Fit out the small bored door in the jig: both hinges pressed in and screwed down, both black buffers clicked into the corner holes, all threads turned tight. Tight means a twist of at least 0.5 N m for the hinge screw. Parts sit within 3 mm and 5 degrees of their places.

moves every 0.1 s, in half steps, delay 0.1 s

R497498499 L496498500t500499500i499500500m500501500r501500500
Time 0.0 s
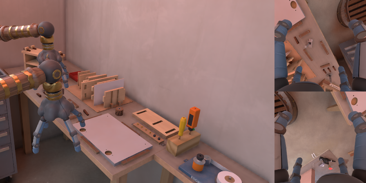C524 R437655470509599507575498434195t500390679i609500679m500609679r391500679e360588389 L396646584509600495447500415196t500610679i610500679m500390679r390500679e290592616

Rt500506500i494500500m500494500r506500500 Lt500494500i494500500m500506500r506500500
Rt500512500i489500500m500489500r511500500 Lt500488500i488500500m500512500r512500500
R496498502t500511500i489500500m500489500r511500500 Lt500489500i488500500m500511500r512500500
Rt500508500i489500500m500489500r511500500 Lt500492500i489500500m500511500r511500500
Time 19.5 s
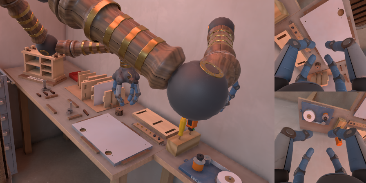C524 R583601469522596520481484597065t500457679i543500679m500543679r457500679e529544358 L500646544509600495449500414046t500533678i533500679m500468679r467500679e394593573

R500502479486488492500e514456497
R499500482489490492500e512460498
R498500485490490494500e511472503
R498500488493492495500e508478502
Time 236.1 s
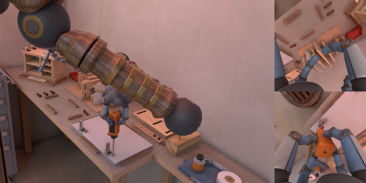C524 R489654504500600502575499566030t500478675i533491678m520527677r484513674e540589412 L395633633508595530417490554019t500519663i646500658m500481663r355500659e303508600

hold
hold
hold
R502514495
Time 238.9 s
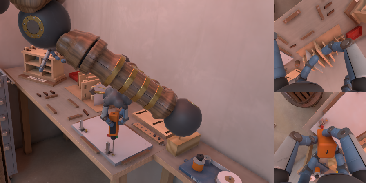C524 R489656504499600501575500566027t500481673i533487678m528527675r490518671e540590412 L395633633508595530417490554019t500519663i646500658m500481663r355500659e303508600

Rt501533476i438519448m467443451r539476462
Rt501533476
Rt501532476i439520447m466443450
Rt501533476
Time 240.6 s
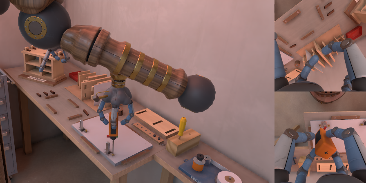C524 R490654505500600500506500600051t500466678i539497679m510536678r466507677e548574419 L395633633508595530417490554019t500519663i646500658m500481663r355500659e303508600

Rt500499501i497501500r499495501
Ri497501500m494500500
hold
Rm499500500
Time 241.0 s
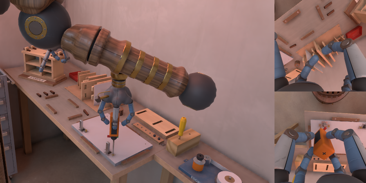C524 R490654505500600500501500600052t500464679i537500679m501536679r464501679e549572420 L395633633508595530417490554019t500519663i646500658m500481663r355500659e303508600

Rt500504500i495500500m499495500r505499500
hold
Rt500505500i495500500m500495500r505500500
Rt500505500i495500500m500495500r505500500
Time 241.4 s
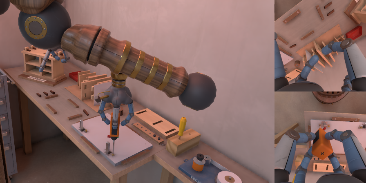C524 R490654505500600500501500600045t500468679i533500679m500532679r468500679e549572420 L395633633508595530417490554019t500519663i646500658m500481663r355500659e303508600

Rt500504500i495500500m500495500r505500500
Rt500505500i495500500m500495500r506500500
Rt500508496i488500494m500488494r512500494
Rt500524485i464500477m500464477r536500477
Rt500538472i447500456m500447456r552500455
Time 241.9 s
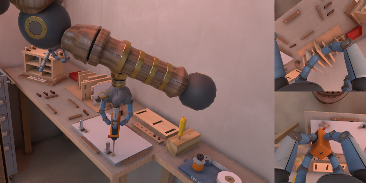C524 R490654505500600500501500600038t500472679i529500680m500530680r472500680e549572420 L395633633508595530417490554019t500519663i646500658m500481663r355500659e303508600

Rt500541469i444500450m500444450r556500449
Rm501444450
Rt500539470r555500450
hold
hold
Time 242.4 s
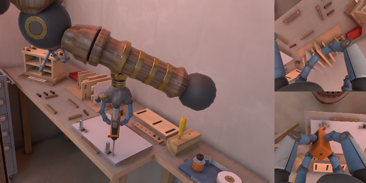C524 R490655505500600500501500600034t500474677i527500678m499528678r474500678e549572420 L395633633508595530417490554019t500519663i646500658m500481663r355500659e303508600

R500496496
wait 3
R499494498
R499488498
R502484499500502500500
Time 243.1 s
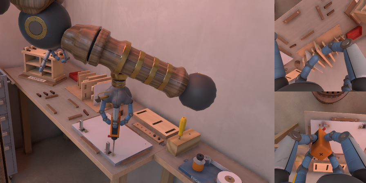C524 R490654505500600500501500600034t500474677i527500678m499528678r474500678e549572419 L395633633508595530417490554019t500519663i646500658m500481663r355500659e303508600

R506478503500506500500
R517476514500514500500
R528482530500526500500
R532486542500538500500
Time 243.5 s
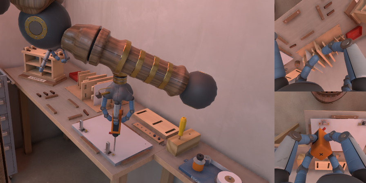C524 R491651506500600500505500600034t500474677i527500678m499528678r474500678e549571420 L395633633508595530417490554019t500519663i646500658m500481663r355500659e303508600

R528484546502546499500
R507482537502548499500e493514529
R477482520500550500500e490520531
R456486499500548500500e486528524
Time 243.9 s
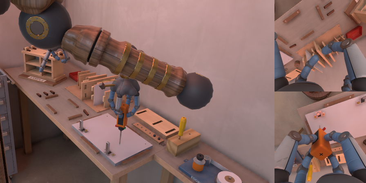C524 R497648516500600500535500594034t500474677i527500678m499528678r474500678e548574425 L395633633508595530417489554019t500519663i646500658m500481663r355500659e303508600

R449490487502542499500e484532513
R453496480502536499500e485530510
R457500480500530500500
R466502484500522500500
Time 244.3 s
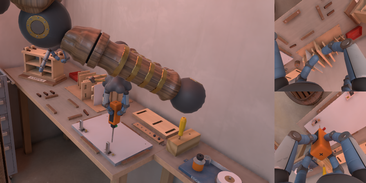C524 R487645515500600500567500574034t500474677i527500678m499528678r474500678e545581429 L395633633508595530417490554019t500519663i646500658m500481663r355500659e303508600

R478502489500514500500
R487504493500508500500
R494506497
R498506496
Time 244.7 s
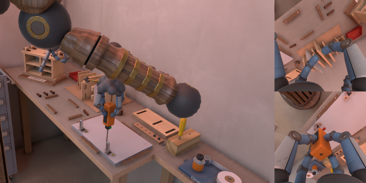C524 R482647514500600500576500565034t500474677i527500678m499528678r474500678e542585430 L395633633508595530417490554019t500519663i646500658m500481663r355500659e303508600

R500504496
R500502496
hold
Rt500538471m502444449r555501450
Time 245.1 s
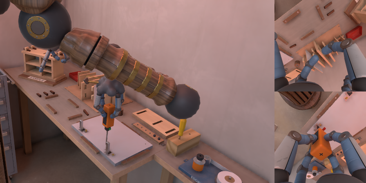C524 R481648513500600500576500565034t500474677i527500678m499528678r474500678e542586429 L395633633508595530417490554019t500519663i646500658m500481663r355500659e303508600

hold
hold
R501500497
R500504496504500498500
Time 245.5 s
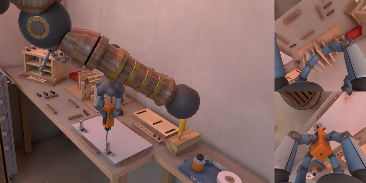C524 R481648513500600500576500565034t500474677i528500678m500528678r474501678e542586429 L395633633508595530417490554019t500519663i646500658m500481663r355500659e303508600

R500508496505500497500
R497508495
R498506496502500499500
R500504496502500499500
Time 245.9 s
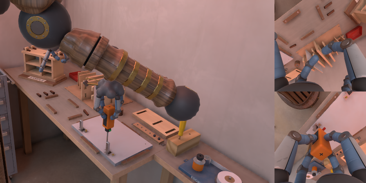C524 R481650513501600502576498565034t500474677i528500678m500528678r474501678e542587428 L395633633508595530417490554019t500519663i646500658m500481663r355500659e303508600

R500506496
R499508498
R499508498
R500508496
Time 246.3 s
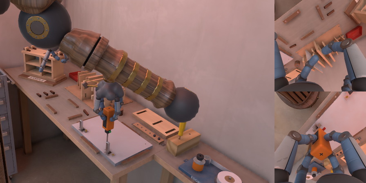C524 R481652513502600502576497565034t500475677i528500678m500528678r474501678e541588427 L395633633508595530417490554019t500519663i646500658m500481663r355500659e303508600

R500512496
hold
R501512497t500537473m500444450r554499452
hold
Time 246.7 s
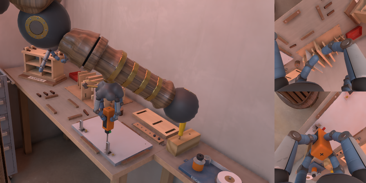C524 R481653513502600503576497565034t500475677i528499678m502528678r475502677e541588427 L395633633508595530417490554019t500519663i646500658m500481663r355500659e303508600

Rt500539471m498444451
hold
R498514496
hold
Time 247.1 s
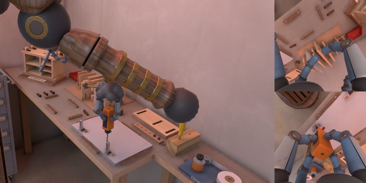C524 R481653513502600503575497566034t500475677i529497678m506528678r476504677e541588427 L395633633508595530417490554019t500519663i646500658m500481663r355500659e303508600

hold
R500514496
hold
hold
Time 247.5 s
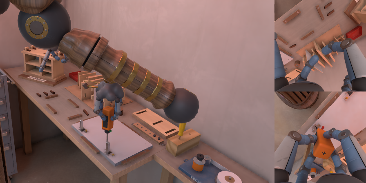C524 R481653514501600503575497566033t500476676i532493678m513528677r480509675e541588427 L395633633508595530417490554019t500519663i646500658m500481663r355500659e303508600

Ri440508450r546490456
R501512493t500536473m482444452
Rr544488458e499500507
hold
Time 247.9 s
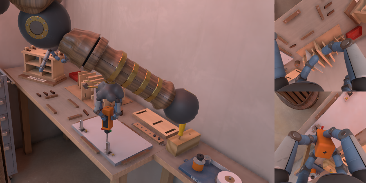C524 R481654514500600503575498566032t500477675i533491678m517528677r483511674e541588426 L395633633508595530417490554019t500519663i646500658m500481663r355500659e303508600

hold
Ri439510449
R499512494
hold
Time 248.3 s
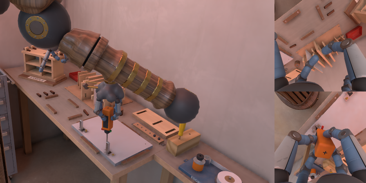C524 R481654514500600504575498566032t500477675i533491678m517528677r483511674e541588426 L395633633508595530417490554019t500519663i646500658m500481663r355500659e303508600

Ri439511449m480444451r544487458
hold
R502512495
hold
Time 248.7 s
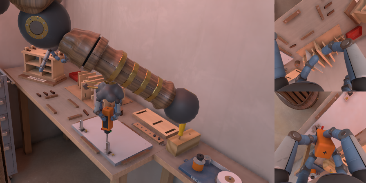C524 R481654514500600504575497566032t500477675i533491678m517528677r482511674e541588426 L395633633508595530417490554019t500519663i646500658m500481663r355500659e303508600

hold
hold
R499512494t501536473i439512449m480444451r545486458
hold
